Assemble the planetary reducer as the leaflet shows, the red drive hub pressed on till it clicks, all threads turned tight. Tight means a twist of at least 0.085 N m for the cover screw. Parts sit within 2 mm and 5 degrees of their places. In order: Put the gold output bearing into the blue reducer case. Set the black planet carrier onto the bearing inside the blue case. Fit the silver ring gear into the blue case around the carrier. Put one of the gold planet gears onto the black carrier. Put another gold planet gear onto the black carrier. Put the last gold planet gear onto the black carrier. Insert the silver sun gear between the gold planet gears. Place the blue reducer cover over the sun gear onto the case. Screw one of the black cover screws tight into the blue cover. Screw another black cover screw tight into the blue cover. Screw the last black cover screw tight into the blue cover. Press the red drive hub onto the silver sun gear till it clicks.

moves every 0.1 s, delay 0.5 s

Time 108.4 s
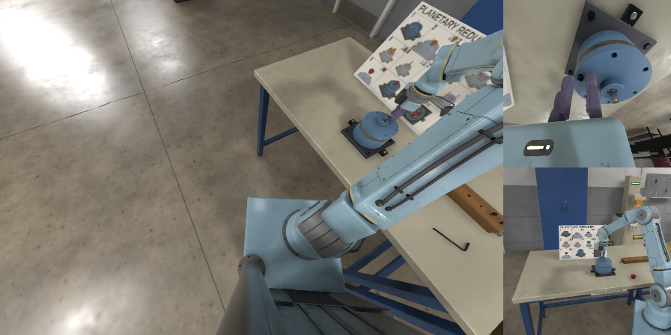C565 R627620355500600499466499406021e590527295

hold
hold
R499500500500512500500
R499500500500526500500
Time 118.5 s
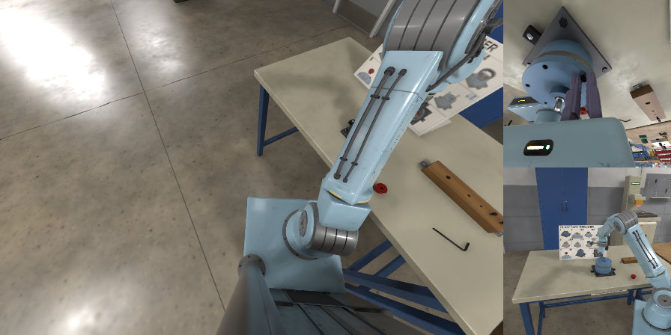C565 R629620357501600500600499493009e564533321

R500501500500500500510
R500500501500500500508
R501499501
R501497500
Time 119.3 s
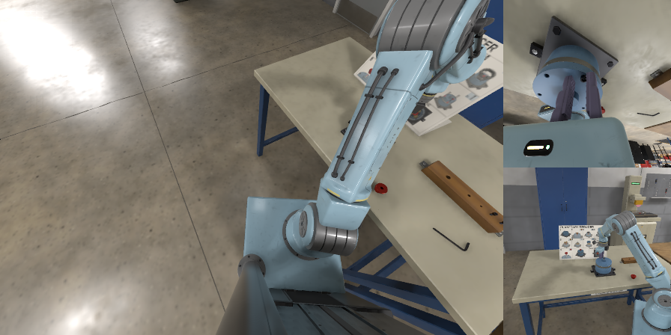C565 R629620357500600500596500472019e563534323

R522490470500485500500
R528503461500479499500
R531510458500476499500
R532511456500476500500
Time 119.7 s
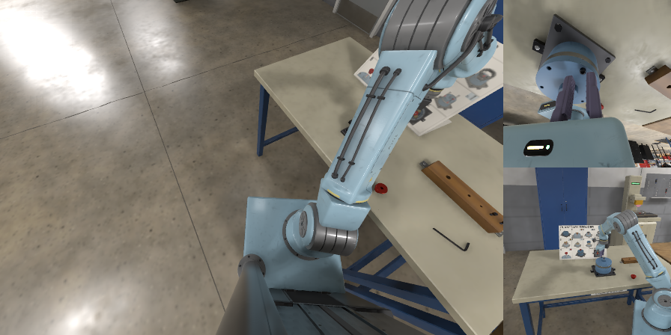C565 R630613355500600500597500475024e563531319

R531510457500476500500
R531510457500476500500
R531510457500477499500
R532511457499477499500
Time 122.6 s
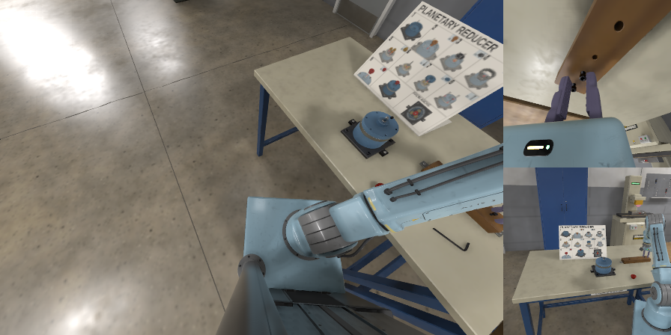C565 R687633274500600500527500596024e616541280

hold
hold
hold
hold
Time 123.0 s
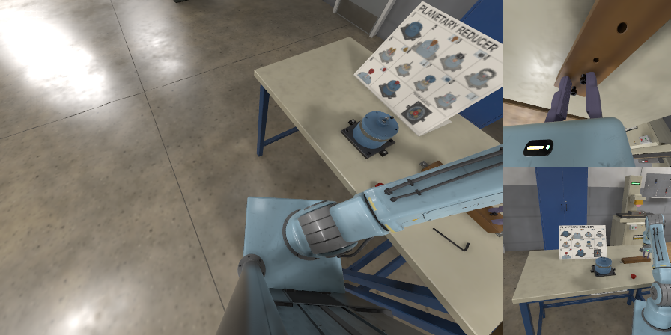C565 R687635273500600500527500596024e616542280

hold
hold
R500491500
R500480500
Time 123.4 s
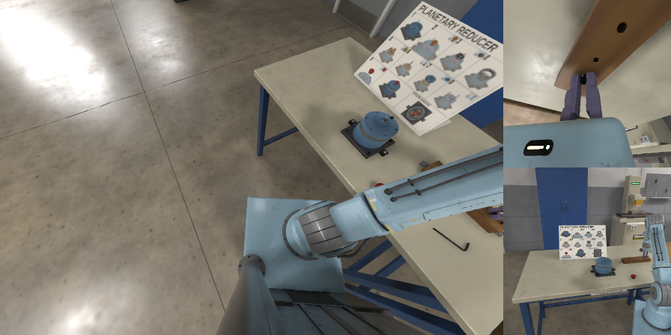C565 R687635273500600500527500596009e616542280

R499466500
R499455500
R498449502
R495450505500498500500
R489460511500491500500
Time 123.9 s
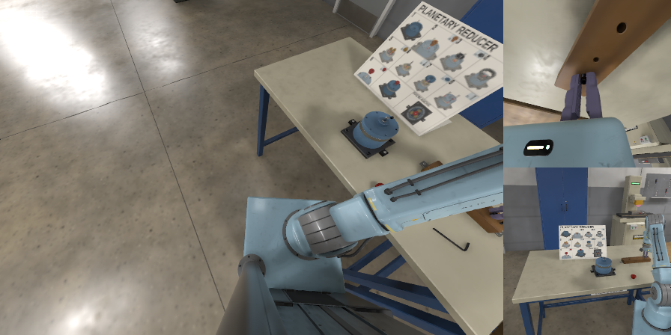C565 R687633273500600500527500596009e616541280

R482471518500482500500
R478485523500469500500
R475494525500459500500
R472498529500455500500
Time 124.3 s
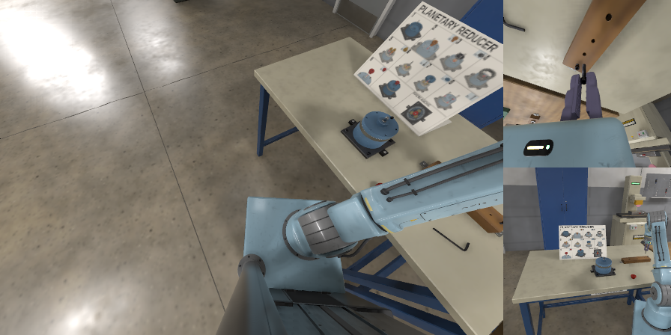C565 R686615274500600500528500596009e610535279

R468499533499455500500
R466500535499455499500
R465500536500454500500
R466500535500454500500
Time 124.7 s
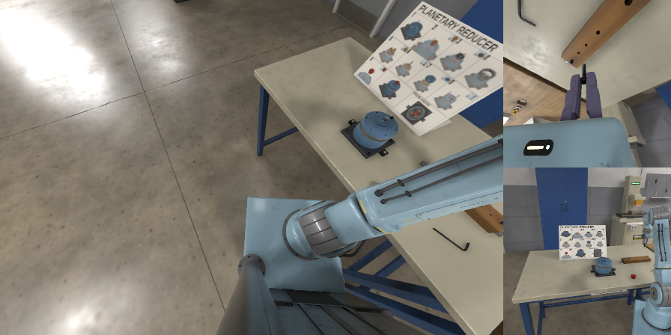C565 R679602281500600500499500600009e600528278

R466500535500455500500
R466500534500455500500
R466500535500454500500
R466500535500455500500
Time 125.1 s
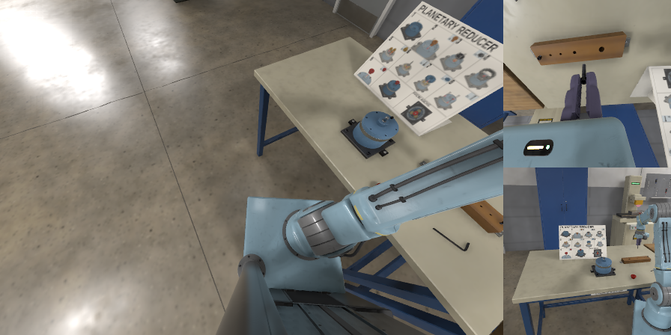C565 R666601295500600500436501577009e590523278

R466500535500455500500
R466500534500455500500
R466500534500455500500e494498501
R466500535500454500500
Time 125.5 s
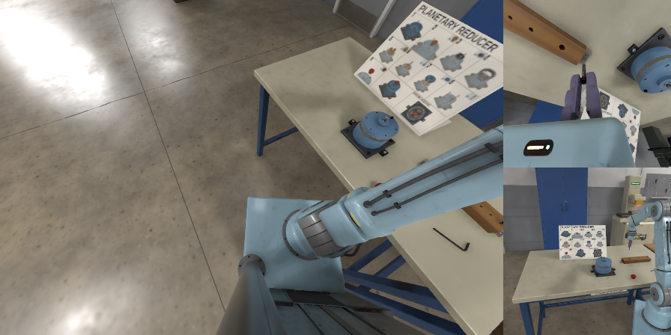C565 R649601312500600500400500509009e580519278

R467500535501455500500
R466500535500455500500
R466500534500455500500
R468501532500455500500
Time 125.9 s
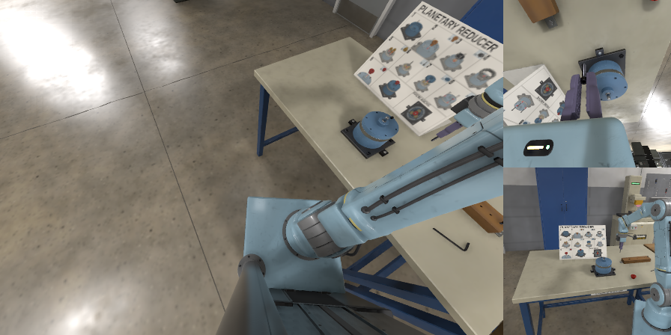C565 R636601326500600499413500451009e577517279

R471502530500456501500
R477508525500466500500
R482516519500478500500
R490519510500490500500
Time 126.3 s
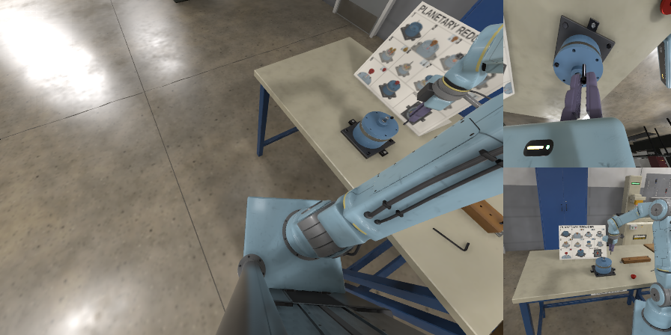C565 R621601341501600500465500406009e575517281

R496518504
R499511501
hold
hold
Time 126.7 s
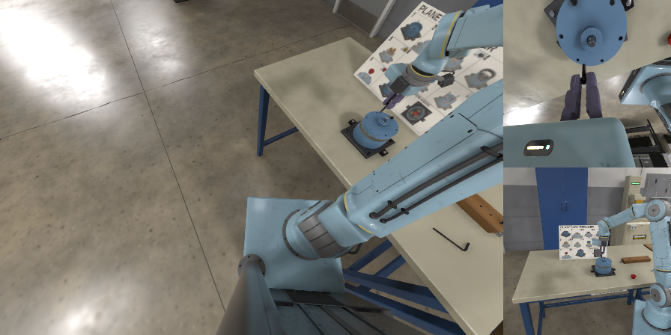C565 R609603354500600500527500404009e576519286

R501504499
R501509499
R501510500
R500509501
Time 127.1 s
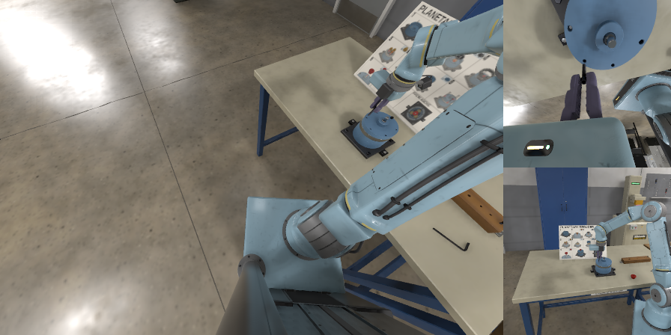C565 R606610357500600500535500406009e578521289

R500510500
R500512500
R500515500
R500515500
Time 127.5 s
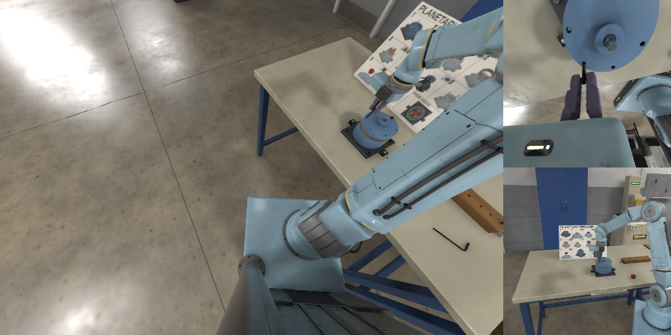C565 R606612357500600500535500406009e579521290

R500509500
hold
hold
R500502499500512500500
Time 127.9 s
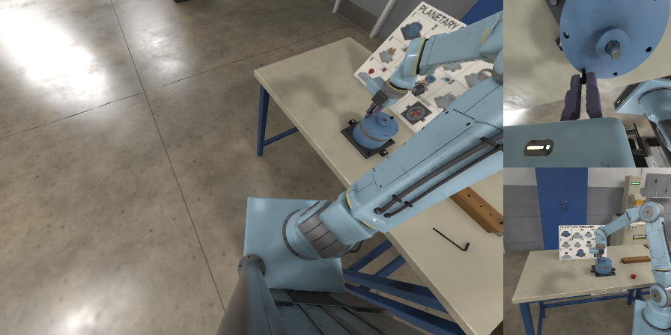C565 R606618357500600500535500406009e581523292

R499502499500526500500
R499502499500539500500
R499503500500550501500
R498503500500555501500
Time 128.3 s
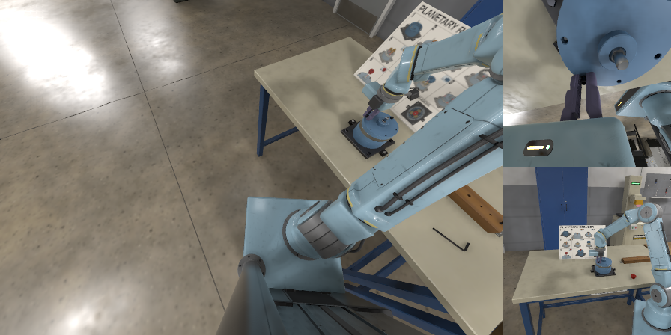C565 R606620357500600500535500406009e582523293

R498503501500556500500
R499503501500555500500
R499503501500556501500
R499503502500556501500
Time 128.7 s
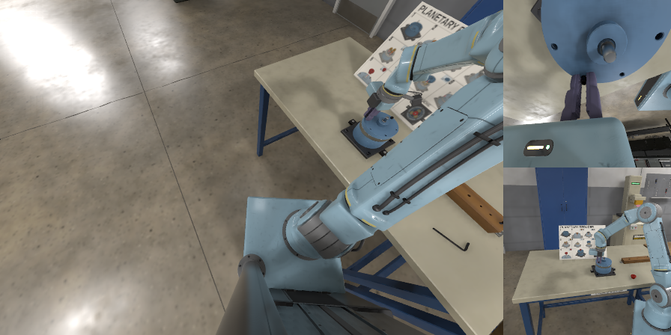C565 R605620357501600500491500400009e579522295

R500503502500556500500
R500503502500556500500
R501503502500556501500
R501503502500556501500
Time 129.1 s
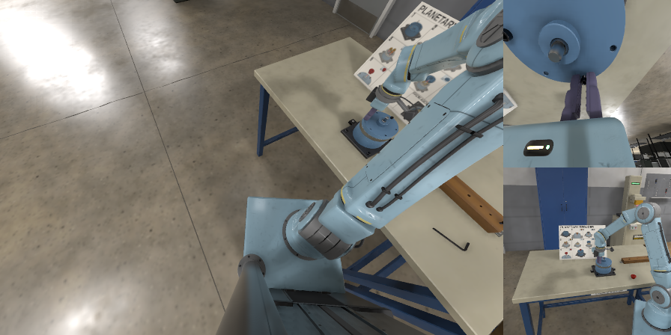C565 R605620357500600500420500440009e574522298

R502503502500556501500
R502503502500556501500
R503503501500556501500
R503504501500557501500
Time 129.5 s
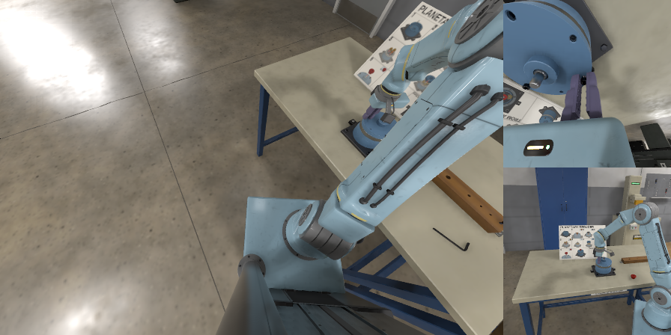C565 R604620358500600500402500519008e569522301

R503504500501556501500
R503504500501556501500
R503504499500558501500
R503504499500558501500
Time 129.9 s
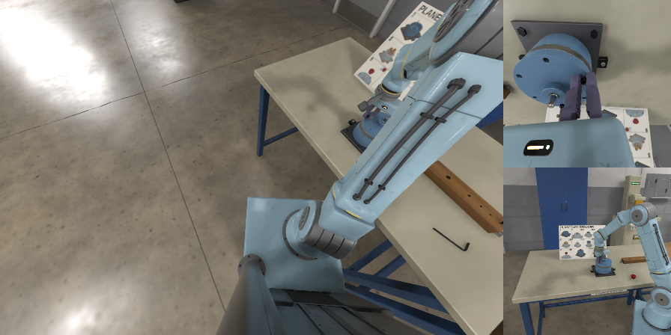C565 R605620359500600500449500586008e565523304

R503504498500559501500
R502504498500559501500
R502505498500558500500e489504509
R501505498500559500500
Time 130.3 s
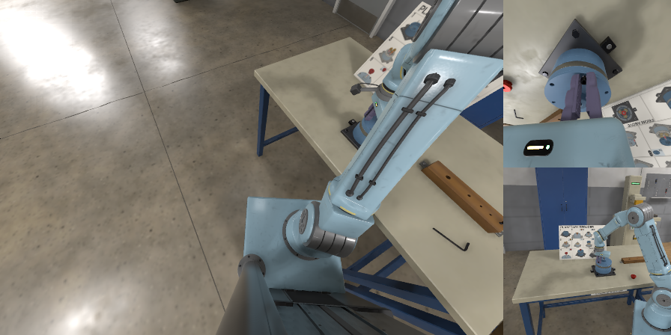C565 R606620359500600500520500598008e562523307

R501505498500559501500
R500505498500555501500
R500505498500545500500
R500505499500531500500
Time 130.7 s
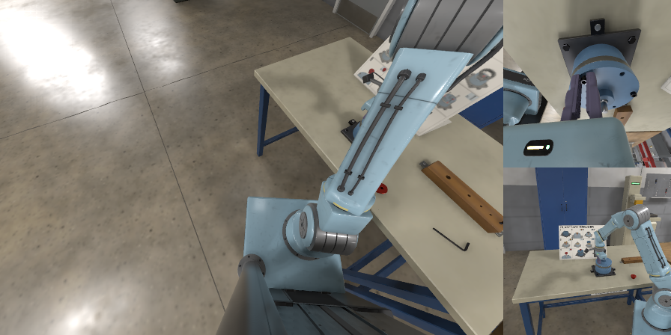C565 R606620358500600500593500538008e555525312

R500505499501515501500
R501505499500505500513
R503503498500501500500
R505502497500497500500
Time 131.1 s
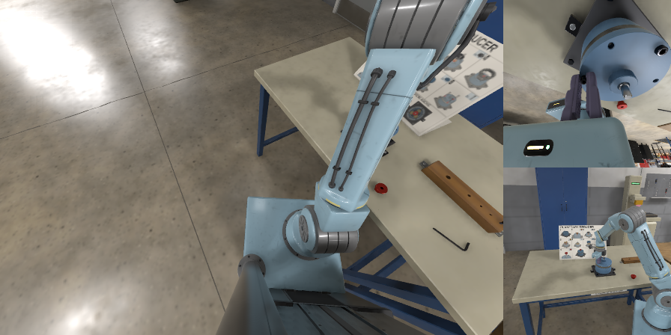C565 R607620358501600500594499465008e550527315

R505502498500485500500
R503502501500471500500
R502501504501457500500
R501501505501446500500
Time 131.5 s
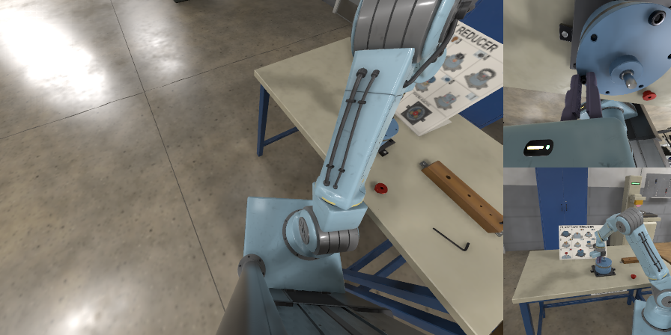C565 R606620357501600500580499440011e547528317

R500501506501442500500
R499500506500442500500
R498500505500442499500
R497500504501442499500
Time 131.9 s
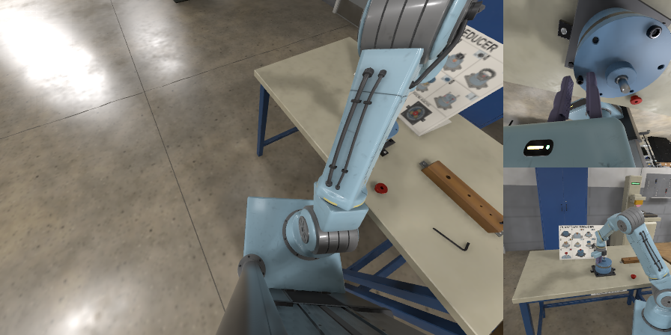C565 R608620357501600500591499459022e550527316

R496500503501443500500
R496500502500442500500
R495499501500442499500
R495499500500442499500
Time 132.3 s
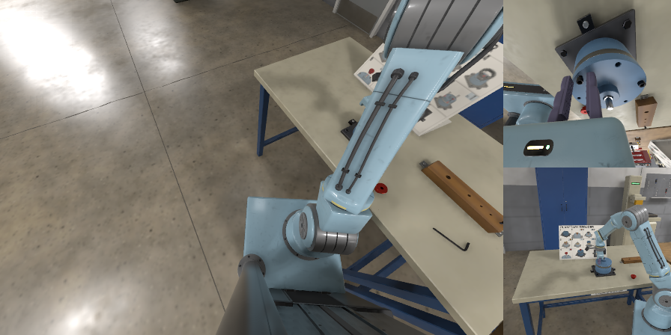C565 R608620359500600500592500540022e557525311

R495499499500444500500
R496500498500444500500
R497500497500444499500
R497500496500445499500
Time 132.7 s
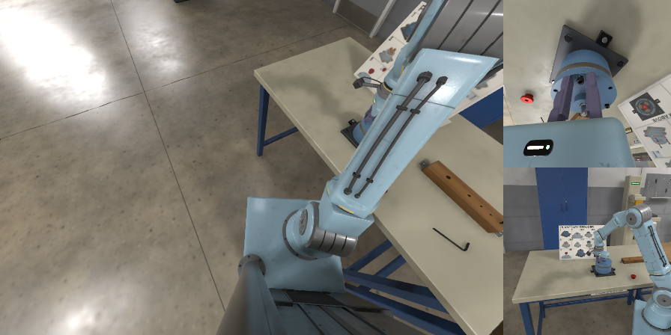C565 R606620360500600500516500599022e563523306

R498500496500446500500
R499499496500446500500
R499499496500446499500
R500500495500446499500
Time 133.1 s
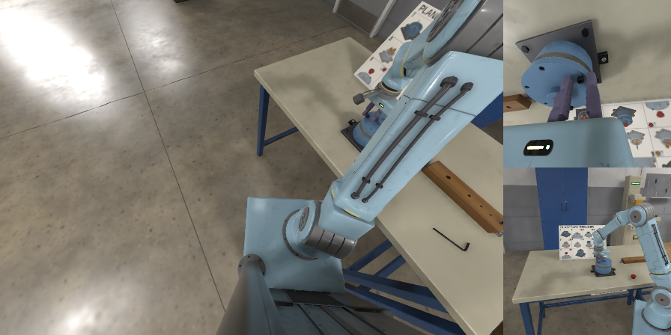C565 R604620360499600500445500583022e566523303

R501500495500447500500
R503500496500447500500
R503500497500447500500
R504500497500447500500e513501491
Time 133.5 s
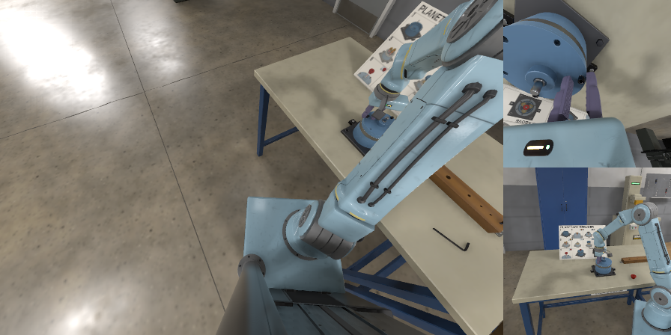C565 R603620358500600499401500515022e569522300

R504500498500448500500e514501491
R504500499500448500500
R504501501500450500500
R503502503500458500500
